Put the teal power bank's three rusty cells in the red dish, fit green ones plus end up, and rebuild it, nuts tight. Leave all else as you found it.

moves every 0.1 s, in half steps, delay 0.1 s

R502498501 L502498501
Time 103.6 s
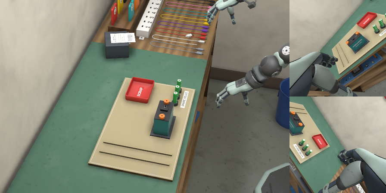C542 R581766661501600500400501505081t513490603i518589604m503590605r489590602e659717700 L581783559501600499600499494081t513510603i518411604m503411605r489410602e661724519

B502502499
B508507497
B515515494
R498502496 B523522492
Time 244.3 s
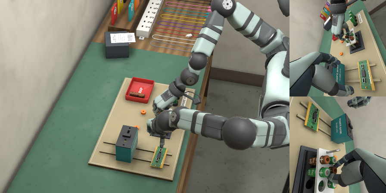C542 R521828590487597522415501448007t512525605i513554606m505536562r492534555e576731635 L516811541501600499537499407060t512497605i520425605m505424605r491466555e567731472

Rt502510497i502490497m500500497r500500498
Rt501514496i502487496r500500497
R502496501t501513496m500500497
R502486501t501514496m500500497r500500498
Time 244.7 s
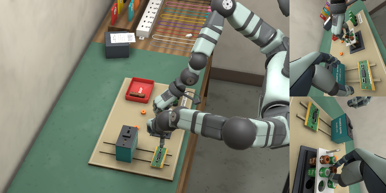C542 R521828590487597522415501448005t513526604i513552605m506536559r492534553e576731635 L516811541501600499537499407060t512497605i520425605m505424605r491466555e567731472

R502470501i502487496r500500498
R504448500m500500497r500500498
R504430500r500500498
R504422500
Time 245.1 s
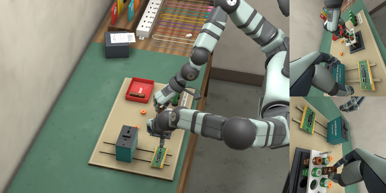C542 R521818590487597522415500448005t513527604i513552605m506537556r492534550e580725635 L516811541501600499537499407060t512497605i520425605m505424605r491466555e567731472

R502424504t501513496m500500498r500501498
R498432515499496502500
R491444532502490504500
R481464557508478510500m500501499r500501499e523504557
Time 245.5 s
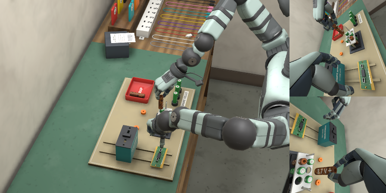C542 R520804593485596523417500445005t513527604i513552605m506537554r492535549e588719640 L516811541501600499537499407060t512497605i520425605m505424605r491466555e567731472

R474482578513466517500
R469496594513458520500
R468500600515456521500m500501499r500501499
R465502601516456520500
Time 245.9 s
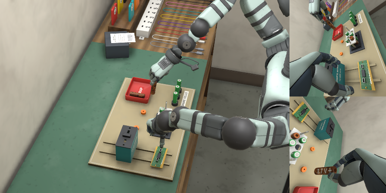C542 R512802611465591524436495423006t513527604i513552605m506538553r492536548e594724657 L516811542501600499537499407060t512497605i520425605m505424605r491466555e567731472

R465504601518456521500
R468508596518450523500
R471516588517448525500
R477528570514462519500
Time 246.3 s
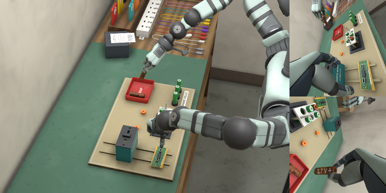C542 R504803631443580517468498405006t513527604i513552605m506538553r492536547e598733669 L516811542501600499537499407060t512497605i520425605m505424605r491466555e567731472

R483540553508480510500
R486556536504492505500
R491570525
R497560512e479542508
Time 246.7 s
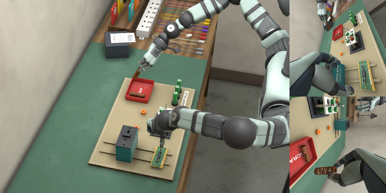C542 R500815640438577515477500403006t513527604i513552605m506538553r492536547e594742672 L516811542501600499537499407060t512497605i520425605m505424605r491466555e567731472

R500538504
R502516501
hold
hold
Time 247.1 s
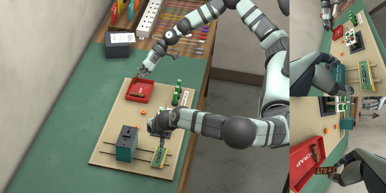C542 R500821641437577515477500403006t513527604i513552605m506538553r492536547e592745673 L516811542501600499537499407060t512497605i520425605m505424605r491466555e567731472

hold
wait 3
R502498497
hold
hold
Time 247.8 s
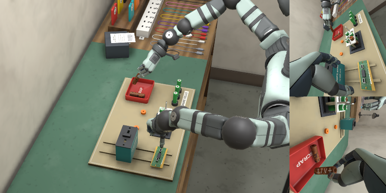C542 R500821641438577515477500403006t513527604i513552605m506538553r492536547e592745673 L516811542501600499537499407060t512497605i520425605m505424605r491466555e567731472

hold
R503508499
R500522500
R498536499
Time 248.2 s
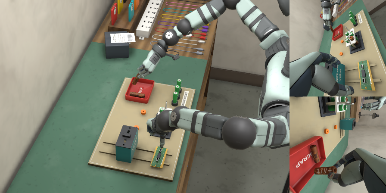C542 R499823641438577515477500403006t513527604i513552605m506538553r492536547e591746672 L516811542501600499537499407060t512497605i520425605m505424605r491466555e567731472

R498544499
R507536497499500494500
R518524495497500486500
R525522494495500478500
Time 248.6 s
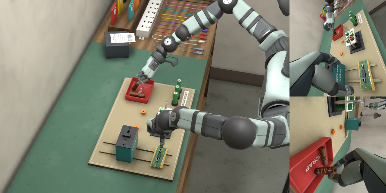C542 R500830640440578514477500403006t512527604i513552605m506538553r492536547e589750672 L516811542501600499537499407060t512497605i520425605m505424605r491466555e567731472

R525528497493500470500
R517532496491500469500
R509528496492500471500
R507524500495502478500
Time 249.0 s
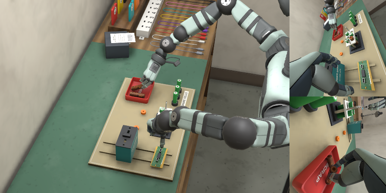C542 R504836639457590510477500403006t511527604i513552605m506538553r492536547e585752669 L516811542501600499537499407060t512497605i520425605m505424605r491466555e567731472

R506516499496500483500
R506510499498500489500
hold
hold
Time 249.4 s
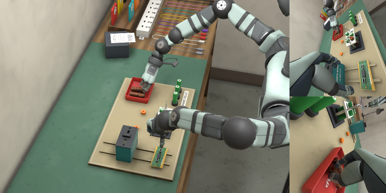C542 R505840639467594508477500403006t511527604i513552605m506538553r492536547e583753668 L516811542501600499537499407060t512497605i520425605m505424605r491466555e567731472

Rt503513496i502487495
Rt503510497i502490497
Rt501503499i501497499
Rt499500500i500501500
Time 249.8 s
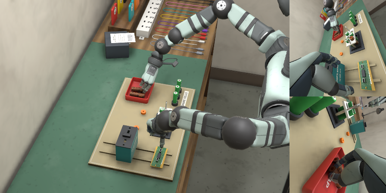C542 R505840639467594508477500403007t512526604i513553605m506538553r492536547e583753668 L516811542501600499537499407060t512497605i520425605m505424605r491466555e567731472

Rt499500500
Rt499499500i499501500
Rt500499500
R500498500t500497500i500503500
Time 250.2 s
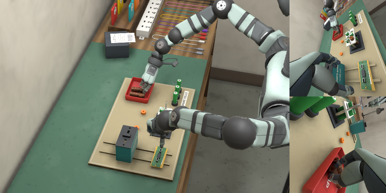C542 R505840639467594508477500403009t511525604i513555605m506538553r492536547e583753668 L516811542501600499537499407060t512497605i520425605m505424605r491466555e567731472

Rt500496500i500504500
Ri500503500m500498503r500499503
Rt501498500m500498506r500498505
Rr500498505
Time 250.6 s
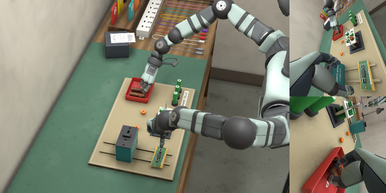C542 R505840639467594508477500403014t511521604i513558605m506536555r492535550e583753667 L516811542501600499537499407060t512497605i520425605m505424605r491466555e567731472

Rm500500504
R503496499
R503486499
R503472499r500500501
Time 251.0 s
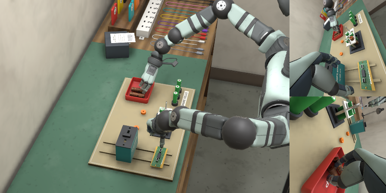C542 R505839639467594508477500403014t512521604i513558605m506536559r492534552e583753667 L516811542501600499537499407060t512497605i520425605m505424605r491466555e567731472

R504448498m500500502r500500502
R507426493r500500502
R513414475r500500502e524452499
R519414455500496500500m499500502
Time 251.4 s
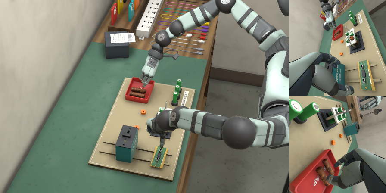C542 R506825637467594508477500403014t512521604i513558605m506536561r492534555e587744668 L516811542501600499537499407060t512497605i520425605m505424605r491466555e567731472

R526432433501476498500
R531454418500456496500
R534478408502450494500
R536492405500454496500
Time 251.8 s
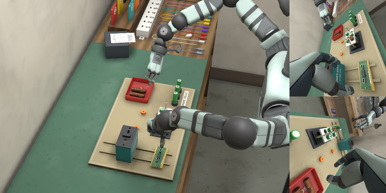C542 R512814620469595500502501400014t512521604i513558605m505536562r492534555e587737662 L516811542501600499537499407060t512497605i520425605m505424605r491466555e567731472

R539498404500458496500
R539498404500460496500
R538498406500462496500
R536498409500462496500
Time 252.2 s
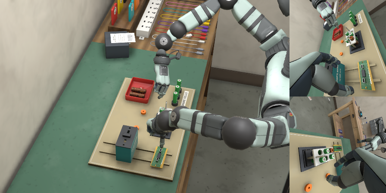C542 R521814599473596492532501405014t512521604i513558605m505536562r492534555e581734652 L516811542501600499537499407060t512497605i520425605m505424605r491466555e567731472

R529500424500464496500
R523502441499470497500
R517510459499482497500e481516478
R514518474498492499500
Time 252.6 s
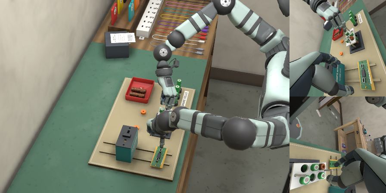C542 R526815585478597487552500414014t512521604i513558605m505536562r492534555e576735644 L516811541501600499537499407060t512497605i520425605m505424605r491466555e567731472

R510524485
R506524494
R503516499
hold
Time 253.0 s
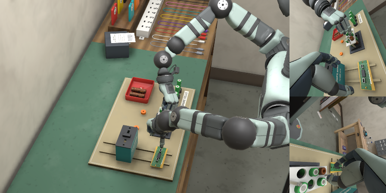C542 R527820583478597486553499415014t512521604i513558605m505536562r492534555e575738643 L516811541501600499537499407060t512497605i520425605m505424605r491466555e567731472

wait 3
R503498502
R502498504
hold
hold
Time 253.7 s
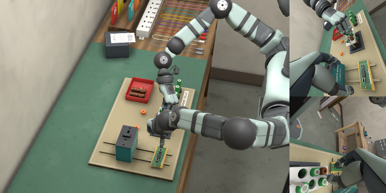C542 R526820583478597486553500415014t512521604i513558605m505536562r492534555e575738643 L516811541501600499537499407060t512497605i520425605m505424605r491466555e567731472

hold
R504508500
R504518498
R504526498
R503528499
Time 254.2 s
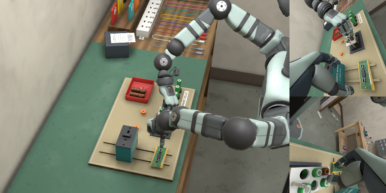C542 R527823583478597486552500415014t512521604i513558605m505536562r492534555e573739643 L516811541501600499537499407060t512497605i520425605m505424605r491466555e567731472

R502526501501498498500
R502520501
R503510502500500500500
hold
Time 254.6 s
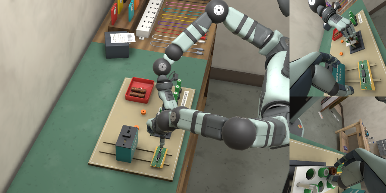C542 R527828583479597486553499415014t512521604i513558605m505536562r492534555e572742642 L516811541501600499537499407060t512497605i520425605m505424605r491466555e567731472

hold
R502498501
Rt501502500i500498500
Rt500505500i500495500
Ri500494500
Rt500504500i500494500
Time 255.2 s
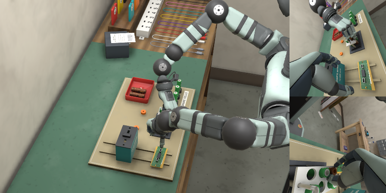C542 R527828583479597486553499415010t512524604i513556606m505536562r492534555e572742642 L516811541501600499537499407060t512497605i520425605m505424605r491466555e567731472

Rt500501500i500498500
Rt501505498i501494498m500500499
Rt501511497i502489496m500500497r500500498
Rt501514495i502487495
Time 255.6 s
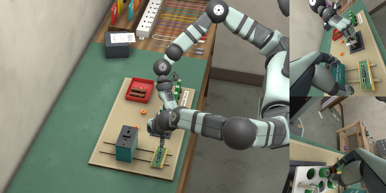C542 R527828583479597486553499415007t512525604i513552605m505536562r492534555e572742642 L516811541501600499537499407060t512497605i520425605m505424605r491466555e567731472

R503496502m500500497r500500497
R503486502t502514496i502488496m500500497
R502472501r500500498
R503452499m500500497r500500498
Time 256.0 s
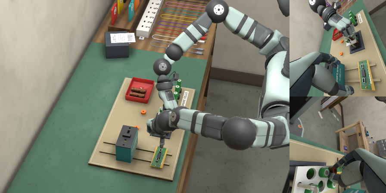C542 R527826583479597486553499415005t513526604i513552605m505536558r492534552e573740642 L516811541501600499537499407060t512497605i520425605m505424605r491466555e567731472

R504434500
R503424502t501513496m500500497r500500498
R502424504
R497430517499502502500m500500498r500501498
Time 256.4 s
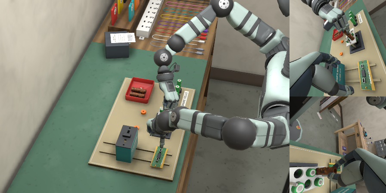C542 R527812583479597486553500415005t513526604i513552605m505536555r492534550e577733643 L516811541501600499537499407060t512497605i520425605m505424605r491466555e567731472

R491438532498508503500
R482460559498520511500
R474482583498530518500m500501499r500501499e537492554
R471494595496534521500
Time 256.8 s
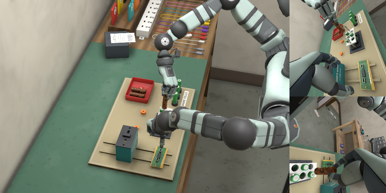C542 R523802592472595488544502410005t513526604i513552605m505537553r492535548e585729651 L516811541501600499537499407060t512497605i520425605m505424605r491466555e567731472

R469498598496536521500
R466500599497536519500
R467500597497534519500
R467500597497534519500
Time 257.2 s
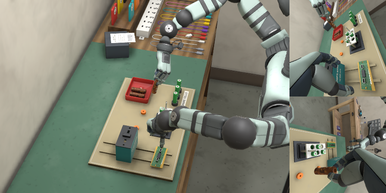C542 R515801613456590495518503402006t513526604i513552605m505537553r492536548e593730662 L516811542501600499537499407060t512497605i520425605m505424605r491466555e567731472

R468500596499534521500
R467504593498540522500
R469512590497542524500
R475528577498532518500e510536532
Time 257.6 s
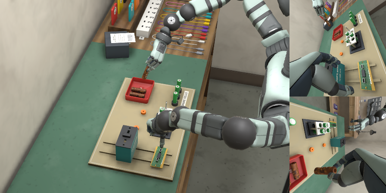C542 R506802634443582507490502401006t513526604i513552605m505537553r492536548e599734670 L516811542501600499537499407060t512497605i520425605m505424605r491466555e567731472

R479544560500520512500
R483562541
R490570527501504503500
R497558512
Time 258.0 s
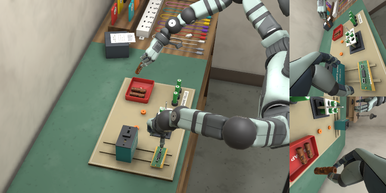C542 R501815646438577515477500403006t513526604i513552605m505537553r492536548e596742674 L516811542501600499537499407060t512497605i520425605m505424605r491466555e567731472

R502536504
R503516499
hold
hold
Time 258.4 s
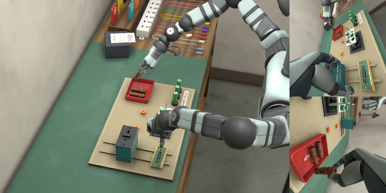C542 R501820647438577515477500403006t513526604i513552605m505537553r492536548e595745675 L516811542501600499537499407060t512497605i520425605m505424605r491466555e567731472

hold
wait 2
R504496498
hold
R502498497
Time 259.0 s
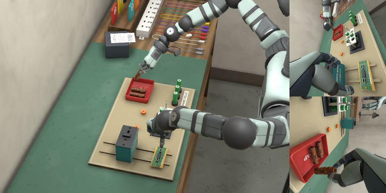C542 R501820647438577515477500403006t513526604i513552605m505537553r492536548e595745674 L516811542501600499537499407060t512497605i520425605m505424605r491466555e567731472

hold
hold
hold
R502510501
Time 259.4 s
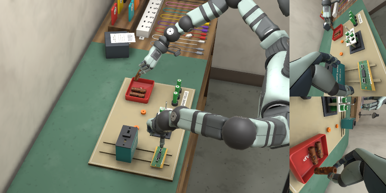C542 R501820646438577515477500403006t513526604i513552605m505537553r492536548e595745674 L516811542501600499537499407060t512497605i520425605m505424605r491466555e567731472

R501522503
R501536503
R501544503
R510536499499500494500
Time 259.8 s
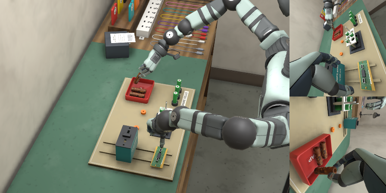C542 R501827647438577515477500403006t513526604i513552605m505537553r492536548e592749674 L516811542501600499537499407060t512497605i520425605m505424605r491466555e567731472

R519524496497500486500
R526522493493500477500
R525530494493500470500
R515534498493500470500
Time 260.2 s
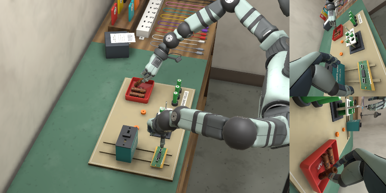C542 R506834646453587511477500403006t512527604i513552605m505537553r492536548e590750673 L517811542500600499537499407060t512497605i520425605m505424605r491466555e567731472

R510530499492500471500
R508524498493500477500
R506518499496500483500t504513496r500501499
R504508498498500492500
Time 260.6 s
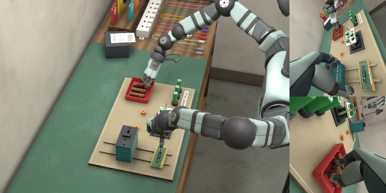C542 R507839646466594508477500403006t512526604i513552605m505537553r492536547e586753670 L516811542501600499537499407060t512497605i520425605m505424605r491466555e567731472

R503502499
hold
hold
hold
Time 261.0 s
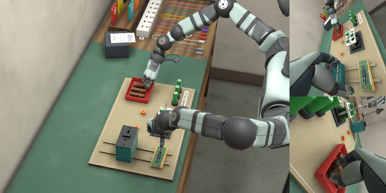C542 R507840646467594508477500403006t513526604i513552605m505537553r492537547e585753670 L516811542501600499537499407060t512497605i520425605m505424605r491466555e567731472

hold
Rt501507498i501493498
Rt501500500i500499500
Rt500499500i500501500
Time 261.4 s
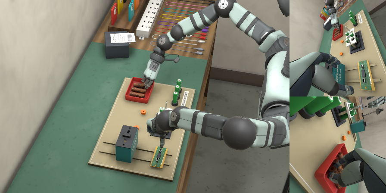C542 R507840646467594508477500403007t513526604i513552605m505537553r492537547e585753670 L516811542501600499537499407060t512497605i520425605m505424605r491466555e567731472

hold
Rt500499500i500501500
Ri500501500
Rt500497500i500503500
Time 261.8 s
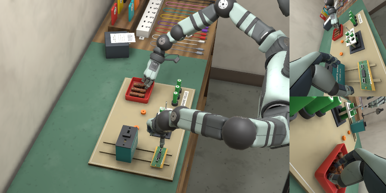C542 R507840646467594508477500403009t513524604i513554605m505537553r492537547e585753670 L516811542501600499537499407060t512497605i520425605m505424605r491466555e567731472

Ri500503500m500500501r500500501
Rm500499505r500499504
Ri500502500m500498506r500497505
Rt500499500m500499506r500498505
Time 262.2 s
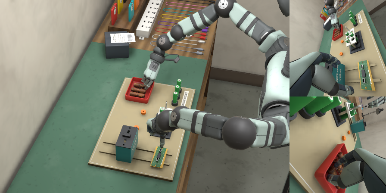C542 R507840646467594508477500403013t513522604i513557605m505536557r492535550e585753670 L516811542501600499537499407060t512497605i520425605m505424605r491466555e567731472

Rr500499504
R501490498r500500502
R501478498m500501502r500500502
R504454498
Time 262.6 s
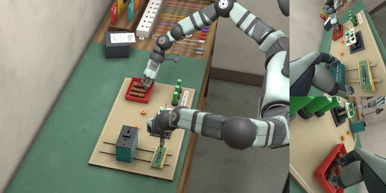C542 R507838645467594508477500403014t513521604i513558605m505536560r492534554e586752670 L516811542501600499537499407060t512497605i520425605m505424605r491466555e567731472

R509428496e521462504
R517414487500502500500m500500501r500500501e532452506
R532418475498508499500m500500501
R547434463498526496500
